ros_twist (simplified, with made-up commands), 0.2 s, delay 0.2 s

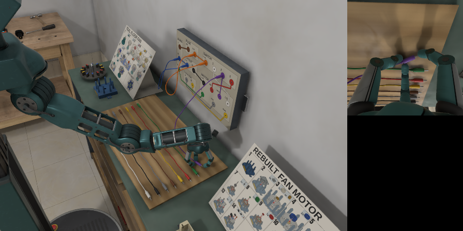R 592 -205 874, 2 -2 -100, -42 -91 1, 32, tips 0 -15 152, 35 20 152, -15 8 152. Base. Camera 121 -834 1766, 38 67 -63, 88 -48 2

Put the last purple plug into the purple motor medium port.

twist: {linear: {x: 0.000, y: 0.000, z: 0.000}, angular: {x: 0.00, y: 0.00, z: 0.00}}
gripper: {position: 0.011}
thumb: {thumb_x: 0.000, thumb_y: 0.027, thumb_z: 0.003}
index: {index_x: 0.000, index_y: 0.000, index_z: 0.000}
middle: {middle_x: 0.000, middle_y: 0.000, middle_z: 0.000}
cmd_vel: {linear: {x: 0.000, y: 0.000}, angular: {z: 0.00}}
